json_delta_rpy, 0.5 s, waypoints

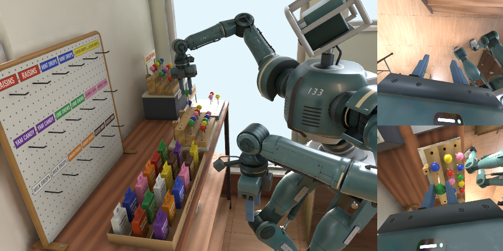R 339 -506 205, -3 8 -100, -82 57 7, 25. L 436 217 124, 0 0 -100, -72 -69 0, 53. Base. Camera 775 756 686, -29 -85 -44, -93 36 -9

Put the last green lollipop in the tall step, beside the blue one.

{"right": {"position": {"x": 4.2, "y": 1.6, "z": -29.2}, "rotation": {"roll": 0.0, "pitch": -0.4, "yaw": 0.0}, "grip": 0.19}, "left": {"position": {"x": -0.1, "y": 0.0, "z": 0.1}}, "base": {"forward": 0.0, "left": -0.1, "turn_left": 0.0}}
